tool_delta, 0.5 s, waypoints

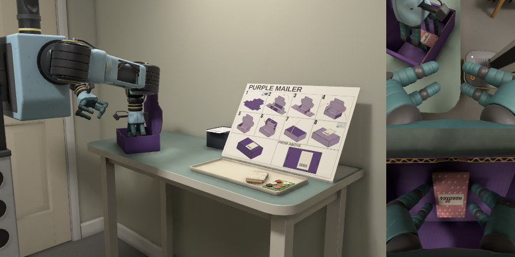R -237 305 1409, 0 100 0, -36 0 93, 64, tips 19 -40 131, 19 40 131, -19 40 131, -19 -41 131. L -407 205 1451, 53 67 -52, -69 0 -72, 30, tips 19 23 109, 19 -23 109, -19 -23 109, -19 23 109. Base. Camera 1126, 0 17 98, 100 0 0

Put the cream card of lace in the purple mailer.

R502480406500500498503t500498501i500501500m500502500r500499500 L500500500500500500501t500500500i500500500m500500500r500500500 B500500500
